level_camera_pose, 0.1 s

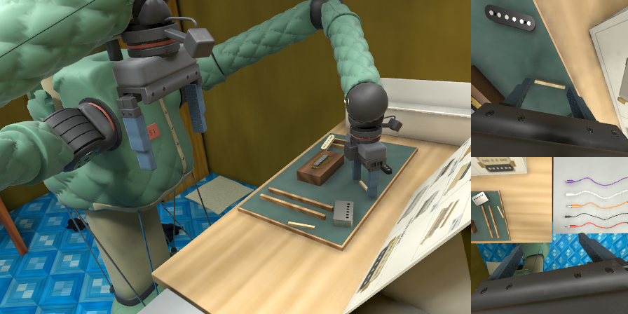R -110 186 447, 0 100 0, -47 0 -88, 110. L 255 485 746, 0 100 0, 14 0 -99, 72. Camera 515, -6 45 89, 99 13 0
R473547362500600500453500412110 L564621436500600500514500401072

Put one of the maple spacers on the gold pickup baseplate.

L564622436
